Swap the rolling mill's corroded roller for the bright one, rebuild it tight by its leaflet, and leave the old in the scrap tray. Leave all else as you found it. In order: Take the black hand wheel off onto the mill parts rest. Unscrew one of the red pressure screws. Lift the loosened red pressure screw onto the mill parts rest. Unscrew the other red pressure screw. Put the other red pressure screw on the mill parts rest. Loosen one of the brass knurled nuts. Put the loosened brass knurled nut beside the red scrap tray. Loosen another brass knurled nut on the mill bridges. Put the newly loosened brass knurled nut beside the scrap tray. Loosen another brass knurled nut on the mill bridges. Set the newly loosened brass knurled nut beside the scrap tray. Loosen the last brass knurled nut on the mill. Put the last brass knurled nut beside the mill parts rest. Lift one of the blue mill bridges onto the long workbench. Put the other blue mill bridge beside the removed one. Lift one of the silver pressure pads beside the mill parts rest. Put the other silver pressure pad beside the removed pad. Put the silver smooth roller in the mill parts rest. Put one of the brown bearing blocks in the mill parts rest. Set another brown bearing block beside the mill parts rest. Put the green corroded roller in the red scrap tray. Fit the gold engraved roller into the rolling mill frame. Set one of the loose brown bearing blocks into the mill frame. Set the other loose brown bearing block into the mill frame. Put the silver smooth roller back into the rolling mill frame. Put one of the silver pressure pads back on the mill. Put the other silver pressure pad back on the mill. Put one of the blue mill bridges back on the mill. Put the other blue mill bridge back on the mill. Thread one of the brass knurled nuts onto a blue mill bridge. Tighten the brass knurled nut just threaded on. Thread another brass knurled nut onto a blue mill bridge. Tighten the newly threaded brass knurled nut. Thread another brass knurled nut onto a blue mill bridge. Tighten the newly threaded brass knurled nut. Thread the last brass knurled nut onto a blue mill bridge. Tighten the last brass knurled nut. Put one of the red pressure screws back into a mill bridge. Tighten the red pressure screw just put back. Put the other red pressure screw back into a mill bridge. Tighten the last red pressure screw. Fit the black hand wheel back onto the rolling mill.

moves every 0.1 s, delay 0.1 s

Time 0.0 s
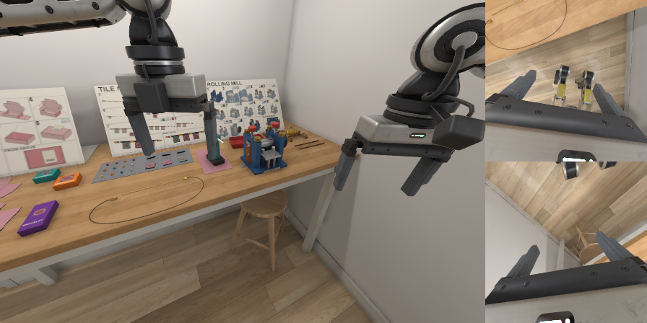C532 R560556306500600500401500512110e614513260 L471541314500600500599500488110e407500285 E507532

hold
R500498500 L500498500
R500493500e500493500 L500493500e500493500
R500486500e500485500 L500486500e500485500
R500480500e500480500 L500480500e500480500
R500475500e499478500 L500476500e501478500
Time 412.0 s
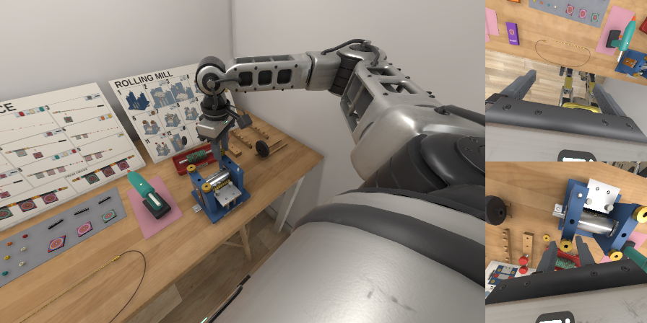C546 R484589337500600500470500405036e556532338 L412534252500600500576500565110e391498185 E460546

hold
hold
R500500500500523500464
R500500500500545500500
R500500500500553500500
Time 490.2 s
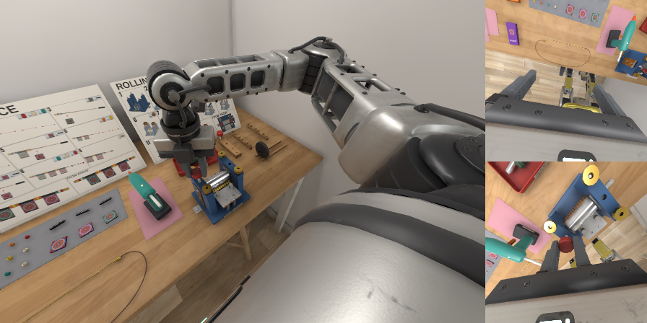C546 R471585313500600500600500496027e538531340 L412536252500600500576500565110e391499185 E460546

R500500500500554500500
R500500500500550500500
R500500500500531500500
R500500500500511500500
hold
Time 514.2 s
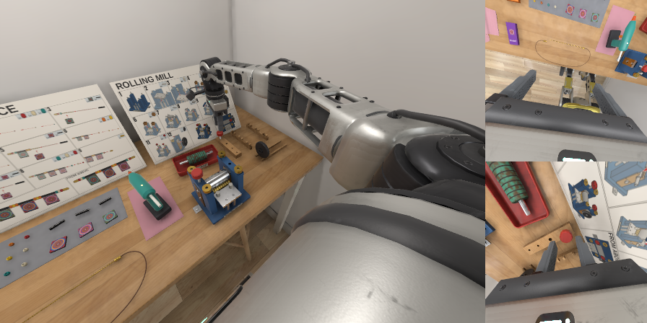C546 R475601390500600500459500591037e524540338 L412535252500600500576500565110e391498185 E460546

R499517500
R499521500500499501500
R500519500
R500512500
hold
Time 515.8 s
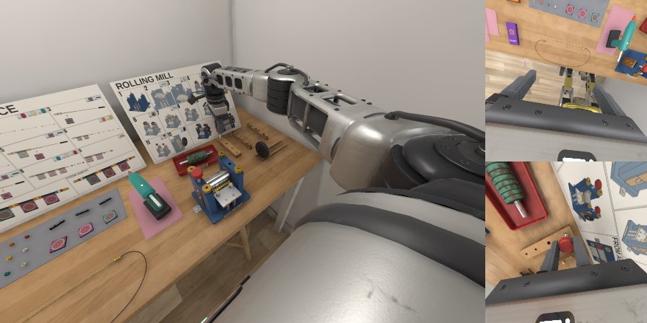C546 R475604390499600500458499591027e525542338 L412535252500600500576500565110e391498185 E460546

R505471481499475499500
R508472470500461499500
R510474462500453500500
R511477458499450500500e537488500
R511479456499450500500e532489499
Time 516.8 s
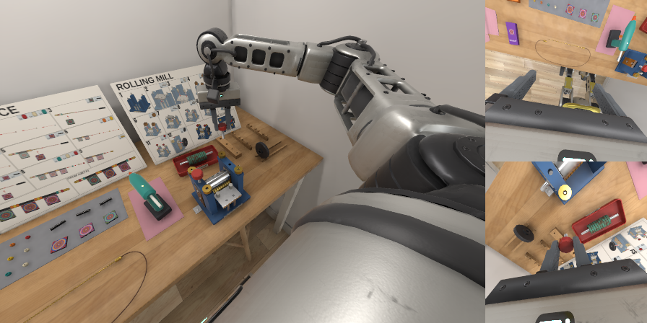C546 R484579355500600501405500468027e554532339 L412536252500600500576500565110e391499185 E460546

R511490455499450500500
R510498458500452499500e512496497
R508509463500456499500e508499498
R506514474499468500500e505506499
R503512488499485500500e503506499 Le499502501
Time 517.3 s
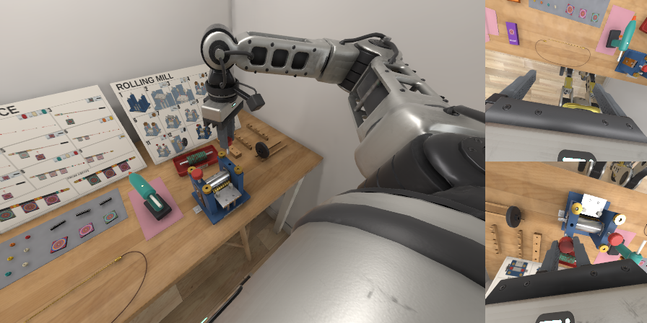C546 R490577332500600501467501406027e561530337 L412536252500600500576500565110e391499185 E460546

R501507498
hold
hold
R500500500500500500500
hold
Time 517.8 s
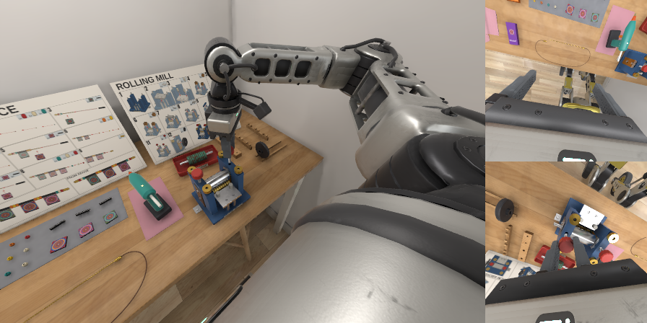C546 R491580329500600500480500402027e562532337 L412536252500600500576500565110e391499185 E460546

R499501500500497500500
R499502500500493500500
R500504500500493500500
R500506500500496500500
R500508500
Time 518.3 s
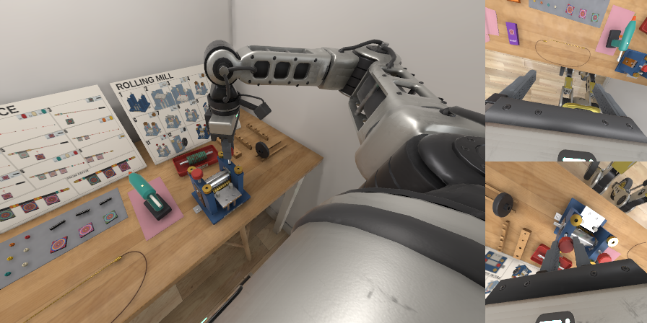C546 R491581329500600500488500401027e562532337 L412536252500600500576500565110e391499185 E460546

R500509500
R500507500
R500503500
hold
hold
R500501500500522500500
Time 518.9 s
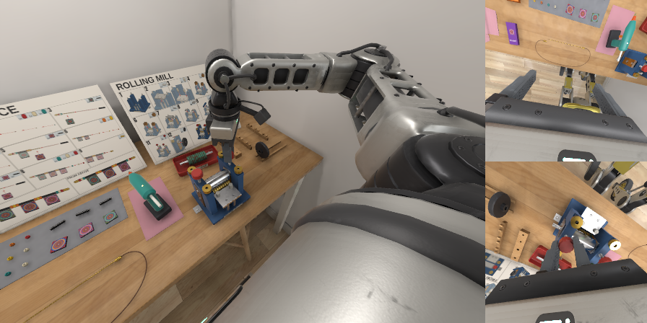C546 R491584329500600500488500401027e562534337 L412536252500600500576500565110e391499185 E460546

R500502500500545500500
R500502500500554500500
R500502501500555500500e500499500
R500502501500555500500
R500501501500555500500
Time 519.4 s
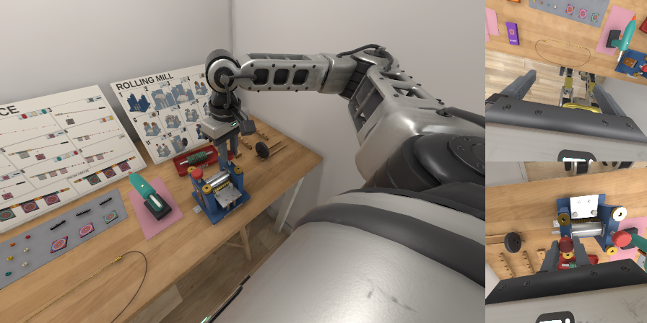C546 R491585329500600500425500434027e562534337 L412536252500600500576500565110e391499185 E460546

R500501501500555500500
R500501501500555500500e500498500 Le501500500
R500502501500555500500
R500502501500555500500
R500502501500555500500
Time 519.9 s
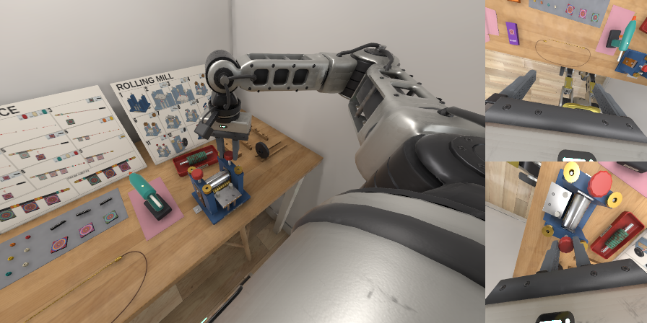C546 R490585329500600500408500539027e562534337 L412536252500600500576500565110e391499185 E460546

R500502501500555500500e501499500
R501502501500555500500
R501502501500555500500
R501502501500554500500
R501502500500554500500e501498500 Le501500500
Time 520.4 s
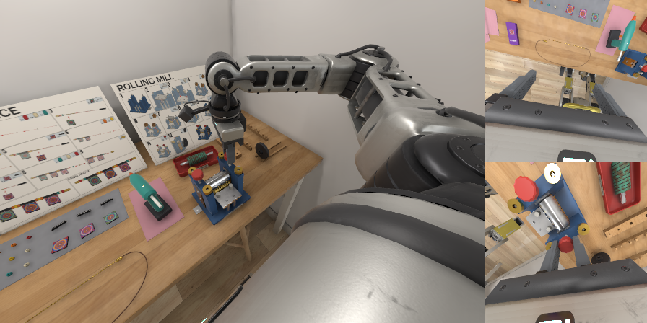C546 R490585329500600500474500597027e562534337 L412537252500600500576500565110e391499185 E460546

R501502500500555500500
R501501500500555500500
R501501500500555500500
R501502500500555500500
R501502500500554500500e501497500 Le500501500
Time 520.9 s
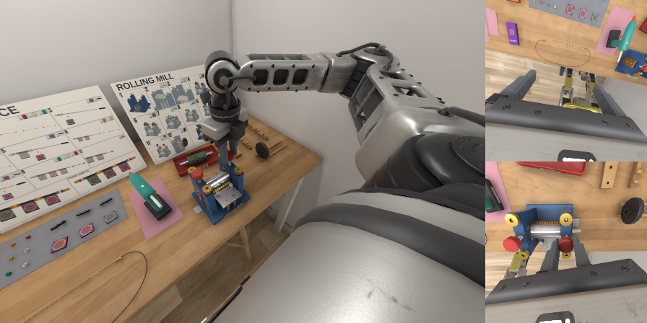C546 R490585329500600500569500572027e562534337 L412536252500600500576500565110e391499185 E460546

R501502500500554500500
R500502500500554500500
R500502500500554500500
R500502500500555501500
R500502500500555501500
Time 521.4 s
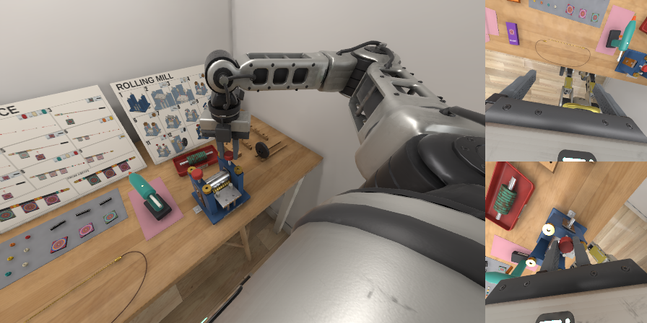C546 R490585329500600500598500480027e562533337 L412536252500600500576500565110e391499185 E460546

R500502500500554500500e500498500
R500501500500550500500 Le499502501
R500501500500532500500
hold
hold
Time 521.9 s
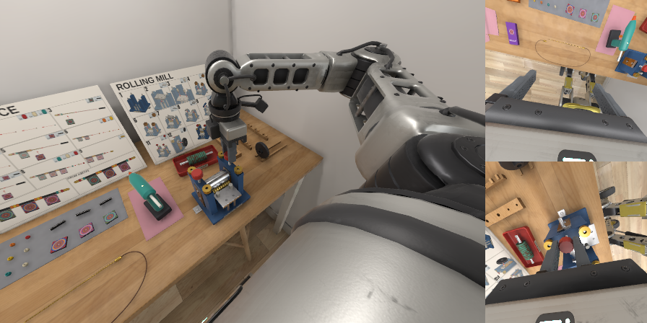C546 R491585329500600500547500412027e562533337 L412536252500600500576500565110e391499185 E460546

hold
R499501500500478500510e500497500
R499501500500455500500
R499501500500446500500
R500500500500446500500
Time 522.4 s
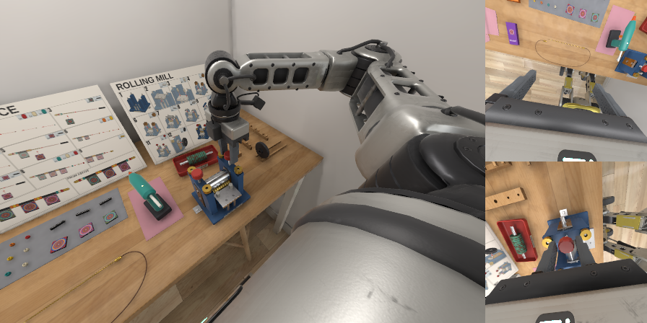C546 R490585329500600500572500430037e562532337 L412536252500600500576500565110e391499185 E460546

R500500500501446500500
R500500500500446500500
R500500500500446500500e501499500
R500500500500446500500
R500500500500446500500
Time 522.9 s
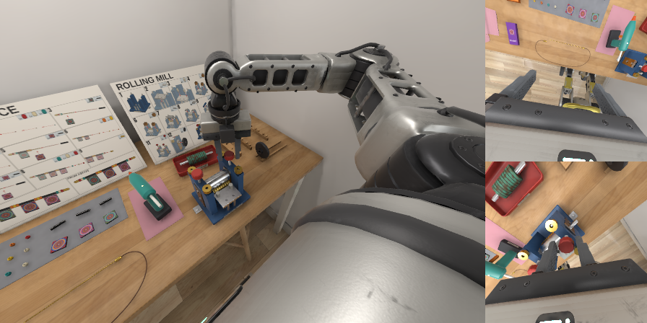C546 R490585329500600500597500524037e562534337 L412536252500600500576500565110e391499185 E460546

R500500500500446500500
R500500500500446500500e501498500 Le501500500
R500500500500446500500
R500500500500446500500
R500500500500446500500
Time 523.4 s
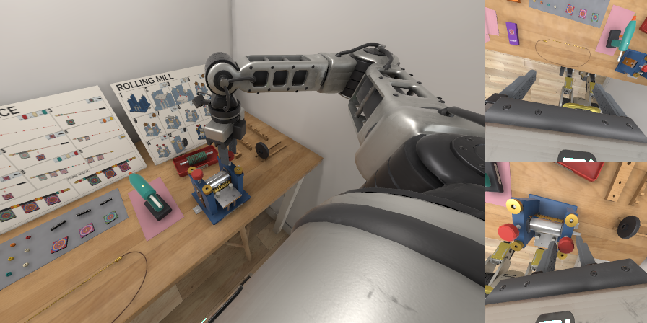C546 R490585329500600500530500595037e562533337 L412536252500600500576500565110e391499185 E460546

R500500500500446500500
R500500500500446500500
R500500500500446500500e501498500 Le501500500
R500500500500446500500
R500500500500446500500
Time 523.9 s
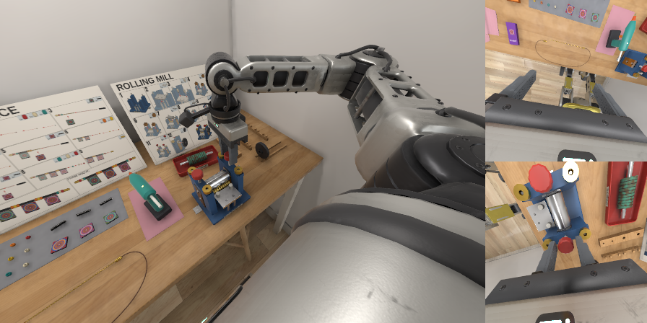C546 R490585329500600500435500576037e562534337 L412536252500600500576500565110e391499185 E460546

R500500500500446500500
R500500500500446500500
R500500500500446499500e500498500
R500500500500446499500
R500500500500446500500
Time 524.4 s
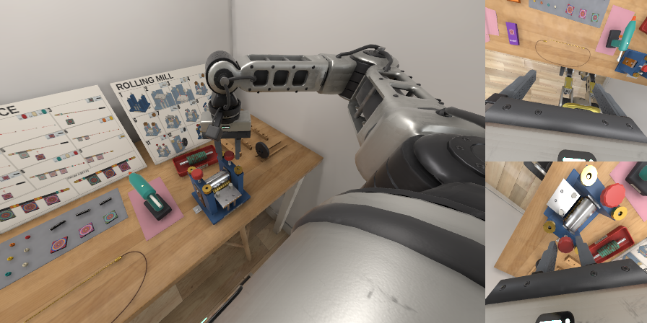C546 R490585329500600500401500485037e562534337 L412536252500600500576500565110e391498185 E460546

R500500500500447500500
R501500500500447500500
R500500500500446500500e500499501
R500500500500449500500
R500500500500468500500
